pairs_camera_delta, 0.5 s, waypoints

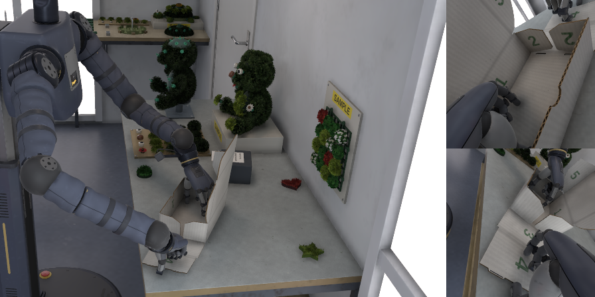R -158 324 1651, -4 84 54, 30 -50 81, 29, tips 16 17 107, 16 78 107, 6 44 74, -10 40 66, -22 39 60. L -89 188 1895, -7 89 44, -64 -38 67, 49, tips 14 -2 124, 14 -89 125, 6 -44 72, -10 -40 65, -21 -40 58. Base. Camera 1038, 7 -89 -45

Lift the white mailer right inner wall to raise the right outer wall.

R: position x=+6 y=-18 z=-1 rotation rx=+4.3 ry=+0.8 rz=-0.6 grip=+1 thumb thumb_x=+0 thumb_y=-1 thumb_z=+0 index index_x=+0 index_y=+0 index_z=+0 middle middle_x=+0 middle_y=+0 middle_z=-1 ring ring_x=+0 ring_y=+1 ring_z=+0 little little_x=+0 little_y=+0 little_z=-1 | L: position x=-4 y=+16 z=+14 rotation rx=+1.1 ry=-0.4 rz=+0.9 grip=-2 thumb thumb_x=+0 thumb_y=-2 thumb_z=+0 index index_x=+1 index_y=+0 index_z=+1 middle middle_x=+0 middle_y=+0 middle_z=+0 ring ring_x=+0 ring_y=+0 ring_z=-1 little little_x=+1 little_y=+0 little_z=-1 | base forward=+0 left=+0 turn_left=+0.0
